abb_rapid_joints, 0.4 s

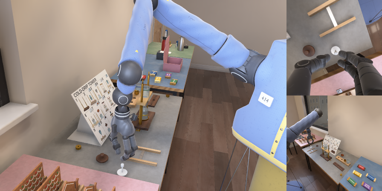R joints -52 145 37 116 -53 16 53, 692 -271 105, -2 0 -100, -32 95 0, 22, tips 0 -23 177, 15 22 178, -15 21 178. Torso joints 555. Base. Camera 1035 494 744, -45 -80 -40, -88 47 6
MoveAbsJ [-52.2,144.6,37.1,115.9,-52.7,16.1,52.7], vmax, fine, tool0;
g_MoveTo 21.9;
Set_thumb [0.0,-22.9,176.7];
Set_index [15.2,21.8,177.9];
Set_middle [-15.2,21.2,177.9];
Set_torso [554.8];
Set_base [0.0,0.0,0.0];

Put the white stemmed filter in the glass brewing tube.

MoveAbsJ [-53.9,144.8,38.2,115.1,-52.6,15.0,53.2], vmax, fine, tool0;
g_MoveTo 22.4;
Set_thumb [0.0,-23.2,176.8];
Set_index [15.2,22.1,178.3];
Set_middle [-15.2,21.4,178.0];
Set_base [0.0,-0.1,0.0];
